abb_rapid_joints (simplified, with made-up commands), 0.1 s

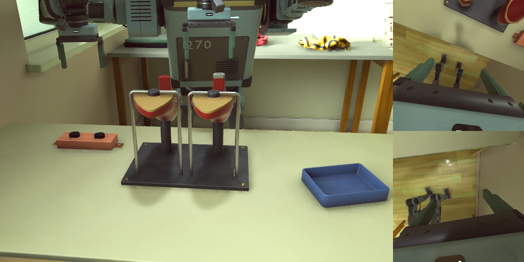R joints -52 81 101 136 101 -102 38, 310 -424 160, 0 0 -100, 0 -100 0, 110. L joints 137 8 -85 89 -75 97 -97, 467 -28 220, 0 0 -100, 0 -100 0, 110. Torso joints 323. Base. Camera 1468 -71 436, -91 0 -41, 1 100 -1
T_ROB_R: MoveAbsJ [-51.8,81.2,100.8,135.7,101.1,-101.8,37.9], v10, fine, tool0;
T_ROB_R: g_MoveTo 110.0;
T_ROB_L: MoveAbsJ [137.4,8.1,-85.1,89.4,-75.3,97.0,-97.1], v10, fine, tool0;
T_ROB_L: g_MoveTo 110.0;
Set_torso [322.9];
Set_base [0.0,0.0,0.0];

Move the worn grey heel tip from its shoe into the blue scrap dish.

T_ROB_R: MoveAbsJ [-51.8,80.9,100.8,135.8,101.2,-101.9,37.8], v150, fine, tool0;
T_ROB_L: MoveAbsJ [137.5,8.1,-85.0,89.6,-75.3,97.0,-96.8], v300, fine, tool0;
Set_base [37.8,27.1,-2.1];
